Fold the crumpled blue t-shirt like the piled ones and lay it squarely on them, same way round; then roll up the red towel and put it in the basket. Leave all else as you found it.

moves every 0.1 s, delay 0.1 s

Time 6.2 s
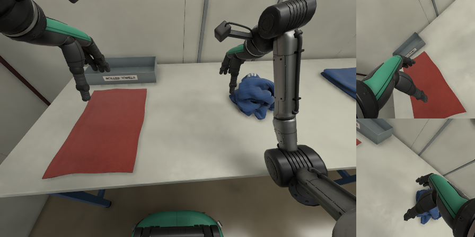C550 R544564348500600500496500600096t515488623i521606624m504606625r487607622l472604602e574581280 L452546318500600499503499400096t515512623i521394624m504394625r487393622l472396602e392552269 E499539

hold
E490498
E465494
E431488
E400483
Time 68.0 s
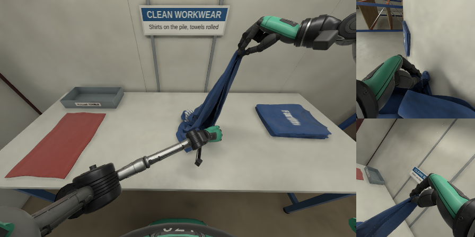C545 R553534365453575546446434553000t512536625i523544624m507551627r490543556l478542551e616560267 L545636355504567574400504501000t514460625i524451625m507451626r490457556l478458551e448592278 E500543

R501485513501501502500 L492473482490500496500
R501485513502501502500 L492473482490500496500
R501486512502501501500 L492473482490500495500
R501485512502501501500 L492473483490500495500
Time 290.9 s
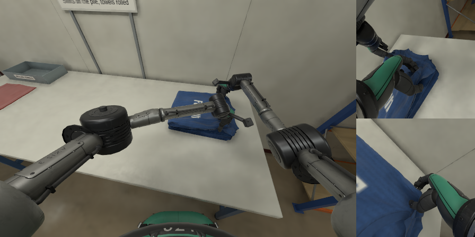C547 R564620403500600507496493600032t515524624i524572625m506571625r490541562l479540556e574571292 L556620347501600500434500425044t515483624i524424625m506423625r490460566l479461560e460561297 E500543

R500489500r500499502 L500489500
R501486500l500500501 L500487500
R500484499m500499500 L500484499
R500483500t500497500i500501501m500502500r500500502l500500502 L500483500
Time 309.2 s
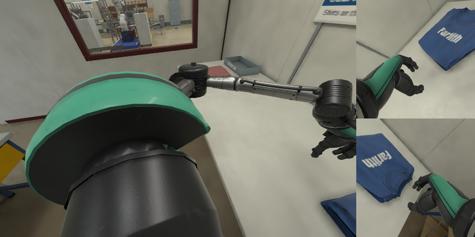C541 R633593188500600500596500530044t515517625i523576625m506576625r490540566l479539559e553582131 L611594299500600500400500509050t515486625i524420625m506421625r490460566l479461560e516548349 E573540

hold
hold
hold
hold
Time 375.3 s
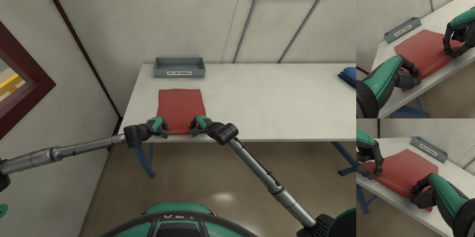C550 R520631340471595514486482597005t516536625i524555626m507557626r490540566l479539559e587600241 L485631337528595513487517402004t515465626i524447626m507444626r490460566l479461560e395570268 E500546

Rt500507499i499494499m499499499 Lt502479492i497509496m499511495r500500499l500499499
R500502500t500505499i499497499m499496499 Lt504464482i495515492m499519490r500500497l501500497
Rt501522492i497489496m499488495r500500499l500500499 Lt506453472i493521489m498524486l501500497
Rt504537482i494482492m498481490r500500497l500500497 Lr500500497l501499497
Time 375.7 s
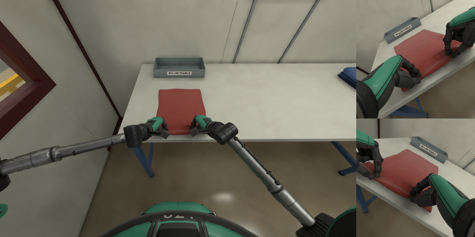C550 R519631340471595513486482597003t515536626i525552626m506556626r490540566l479539559e587600241 L485631337528595513487517402001t515462625i524449625m505445626r490460565l479461558e395570268 E500546

Rt506546472i492476488m497476485l501500497 Lr500500497l501500497
Rm497477486r500500497 Lr500500497l500500498
Rt505546472m496477486r500500497l501501498 Lt506454472i492522488r500500497l500500498
Rl501501498 Lr500500497l500500498
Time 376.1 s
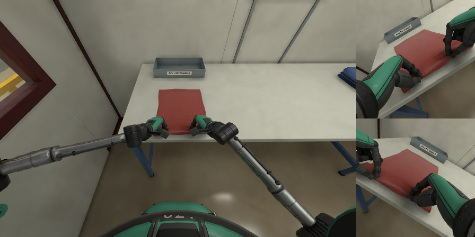C550 R520631340471595514486482597000t516538625i525551626m507554626r490540563l479539556e587600241 L485631337528595513487517402000t516462625i525449626m506446625r490460561l479461555e394570268 E500546

Rt506545473i492477488r500500497l500500498 Ll500499498
Ri492476488l500500498 Lr500499498
Rr500501497l500500498 Ll500499499
Rl500501498 Ll500499499
R500502500 L500502501r499499499
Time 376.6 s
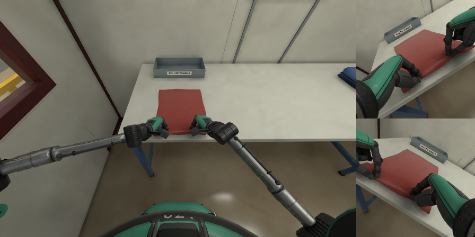C550 R520631340471595513486482597000t516540625i524551626m506553626r490541558l479540553e587600242 L485631337528595513487517402000t516462625i525449626m507446625r490459557l479459552e395570268 E500546

R500500500498501500500r499501499l500501499 L500501501499500500500l500499499
R500499500497501500500r499501499l500501499 L500499501498500500500r500499499
R500497501496501500500 L499497502497499500500r500498499
R500494502495501500500r500501499 L499495502496499499500i492522489
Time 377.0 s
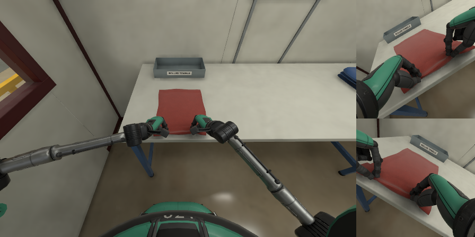C550 R520631340471595511486485598000t516540625i524551626m506553626r490542557l478542551e587600242 L485631337528595511487515402000t515462625i525450625m506447625r490458556l478458551e395569268 E500546

R500492502495502501500 L499493503495499499500
R500492502495502501500r500501499 L499493502495499499500t506458474i494516491
R501493502495502500500 L500493502495498500500
R501494502494501500500 L500494502495498500500
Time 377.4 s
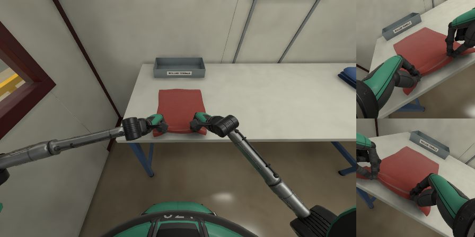C550 R520628340471596504489492599000t516540625i524551626m506553626r490543556l478542551e586600245 L485628337530595505489508401000t515458624i523455624m506448625r490457556l478458551e394567269 E500546

R501495502494501501500 L500495503495499499500
R500496502494501501500 L500496503494499499500
R500497502495502500500 L500497503494499500500
R500497503495502500500 L500497503495499500500
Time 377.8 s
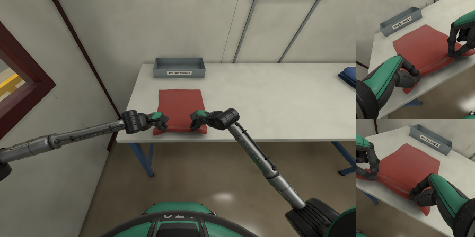C550 R520626341470595497491501600000t516540625i524551626m506552626r490543556l478542551e585599249 L485626338530595497492500400000t515458624i523455624m506448625r490457556l478458551e395566271 E500546

R500498503494501501500 L499498503495499499500
R501497502494501501500 L499498503494499499500
R501497502494501500500 L500497503494498500500
R500497503495502500500 L500497502494498500500
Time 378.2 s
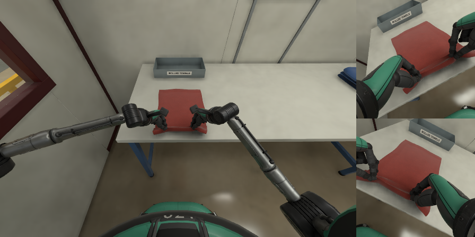C550 R520625342469594489493509599000t516540625i524551626m506552626r490543556l478542551e583599253 L485625339531594490493492401000t515458624i523455624m506448625r490457556l478458551e396564274 E500546

R500498502495502501500 L500497502494499499500
R501497502494501501500 L500497503495499499500
R501497502494501500500 L499497503495499500500
R500498503495501500500 L499498503495499500500
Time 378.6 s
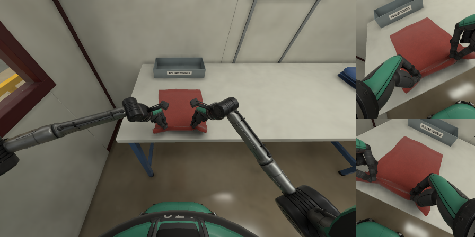C550 R520624342468593482495517598000t516540625i524551626m506552626r490543556l478542551e581598257 L485624340532593483495484401000t515458624i523455624m506448625r490457556l478458551e397564276 E500546

R500498502495501500500 L500498502495499500500
R500498502496501500500 L500498502496499500500
R500498501497501501500 L500498501497499500500
R501499500 L499499501
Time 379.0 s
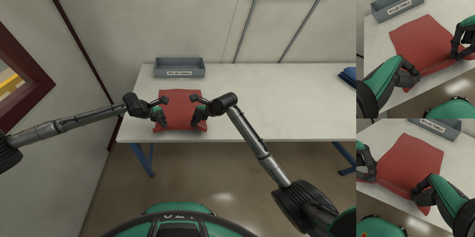C550 R520623343467592476496524597000t516540625i524551626m506552626r490543556l478542551e579597260 L485623341533592477497477403000t515458624i523455624m506448625r490457556l478458551e399563277 E500546

L500499500499500500500
L500499500
hold
hold
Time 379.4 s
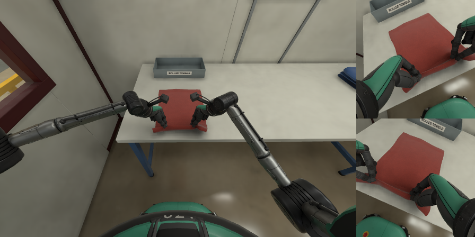C550 R520623343467591476496524597000t516540625i524551626m506552626r490543556l478542551e579597261 L485623341533591476497476403000t515458624i523455624m506448625r490457556l478458551e399563278 E500546

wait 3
R500498501499501500500 L500499501499499499500
R500497502 L500497502
R500495504498501500500 L499495503499499500500
R500493505497501500500 L499493504498499500500e501494504
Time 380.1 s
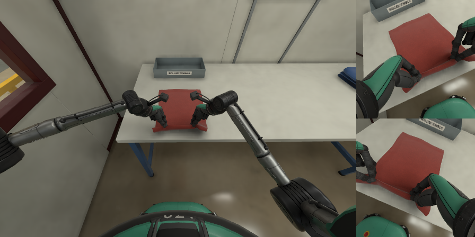C550 R520623344467591475497526597000t516540625i524551626m506552626r490543556l478542551e579597261 L485622341534591475497475403000t515458624i523455624m506448625r490457556l478458551e399563278 E500546

R500492505497502501500 L500492505497498499500
R500492505497502501500 L500492506497498499500
R501494506497501500500 L500494506496498499500
R501495507497501500500 L499495507496499499500
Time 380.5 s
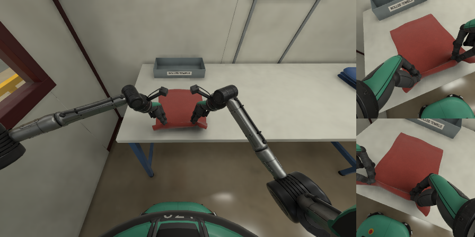C550 R520620346465589471499530595000t516540625i524551626m506552626r490543556l478542551e577596265 L485620344535589472500471404000t515458624i523455624m506448625r490457556l478458551e400561280 E500546

R500499507496501500500 L499499508497499500500
R500502507496501500500 L499502508497500500500
R501503508497500500500 L500503508496500500500
R501504509497500500500 L500504508496500500500
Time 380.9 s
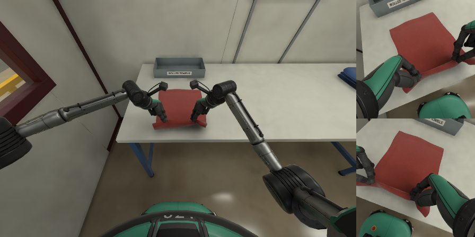C550 R520620349465588467500535594000t516540625i524551626m506552626r490543556l478542551e575594269 L484620347536587468500465406000t515458624i523455624m506448625r490457556l478458551e402561282 E500546

R500505509497500500500 L500505508497500500500
R500507508497500500500 L499507508497500500500
R500507508497500500500 L499508508497500500500
R501508507497500500500 L500508508497500500500
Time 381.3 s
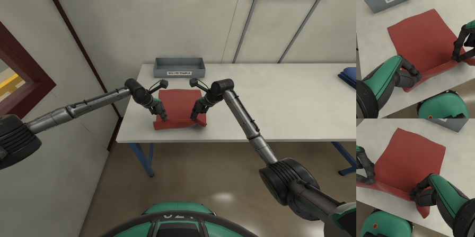C550 R520622353465586463500540592000t516540625i524551626m506552626r490543556l478542551e573592273 L484622350536585463500460408000t515458624i523455624m506448625r490457556l478458551e406562284 E500546

R501508507498500500500 L499509507498499501500
R500509506498500500500 L499509506498499501500
R500509504 L500509504
R501508503499501500500 L500508503499500500500
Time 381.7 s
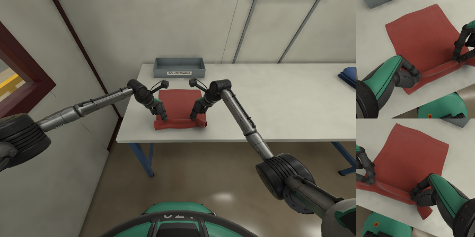C550 R520626355465584459499543590000t516540625i524551626m506552626r490543556l478542551e571590276 L484626353536584460501457410000t515458624i523455624m506448625r490457556l478458551e409563286 E500546

R501506502 L499506502
R500504502500500500500 L500504502
L500502501500500500500
hold
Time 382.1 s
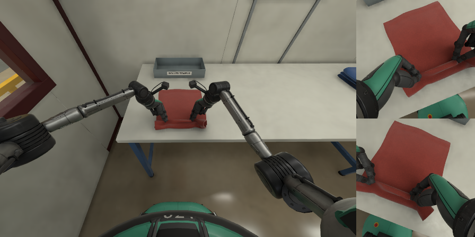C550 R520628356464584459500544590000t516540625i524551626m506552626r490543556l478542551e570590276 L484628354536584460501456410000t515458624i523455624m506448625r490457556l478458551e411564287 E500546

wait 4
R501499500 L500499500t506459475m498520488
Rt503532483i495486493m499486491r500499502l500499501 L500498501t504470485i497507496m499512493r500501502l500501501
R500498501t500507495i499504499m500502497r500498507l501499503 Lt501496496i501493500m500497498r500501504l501502505
R500498501t500489500i501514500m501514500r500498506l501497506 L499498501t500514501i502483502m500487501r500503507l500501505
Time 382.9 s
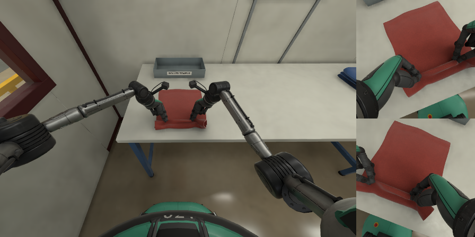C550 R520628356464584459500544590000t515540625i523552626m505552625r490542556l478542551e570590276 L484628354536584459501456410000t515458624i523454624m506447625r490457556l478458551e411564287 E500546

R500498501t501485500i503514499m502515501l501498507 L499498500t499517501i501480501m500486501r500502507l501502507
R500498501t499483501i501513499m502514501r500500502 L500498500t499518501i500481501m500488501r500501505
R500498500t499492500i500505499m501505500r500500502 Lt500507500i499492500m500496500r500500502
Rt500499500m500499500r500500502l500500501 Lt500501500i499499500r500500502l500500501
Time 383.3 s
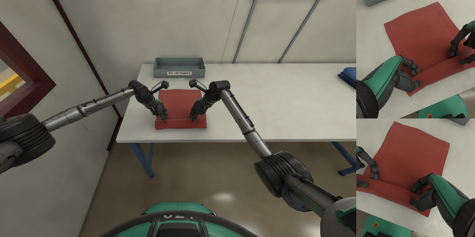C550 R520628357465584459500544590025t515527624i524567625m506568625r490540563l479539558e570590277 L484628354536584460501456410025t515473625i524433625m507432625r490460565l479461559e411564287 E500546

Ri500498500m499498500r500500502 L500499500r500500501
Rr500500502 Lm500501500
hold
L500500500
R500498500 L500499500501501500500
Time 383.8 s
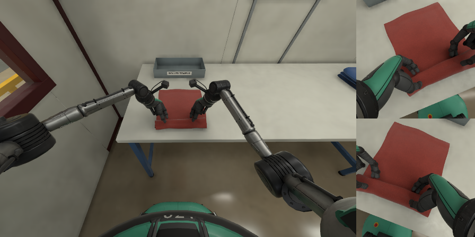C550 R520627357465584459500544590026t515526624i524567625m506568625r490540566l479539559e570590277 L484627354536584459501456410027t515474625i523432625m506432625r490460566l479461560e411564287 E500546

R499496500502499499500 L501496500502502501500
R499493500504497498500 L501493500504502502500
R499490499505496498500 L501490499505503502500
R500488500507495498500 L501488499506505502500
